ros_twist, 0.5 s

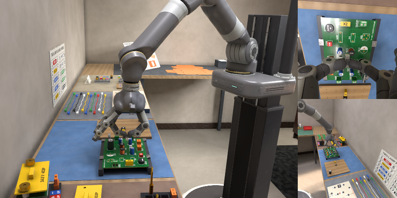R 684 120 92, 5 -2 -100, 94 -34 6, 3, tips 0 -14 158, 30 111 168, 0 12 161, -30 111 168. Base. Camera 1043 994 518, -43 -85 -29, -90 44 3

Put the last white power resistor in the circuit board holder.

twist: {linear: {x: -0.005, y: 0.081, z: -0.078}, angular: {x: -0.01, y: 0.00, z: 0.00}}
gripper: {position: 0.000}
thumb: {thumb_x: 0.000, thumb_y: 0.000, thumb_z: 0.000}
index: {index_x: 0.000, index_y: 0.000, index_z: 0.000}
middle: {middle_x: 0.000, middle_y: 0.000, middle_z: 0.000}
ring: {ring_x: 0.000, ring_y: 0.000, ring_z: 0.000}
cmd_vel: {linear: {x: 0.000, y: 0.000}, angular: {z: 0.000}}
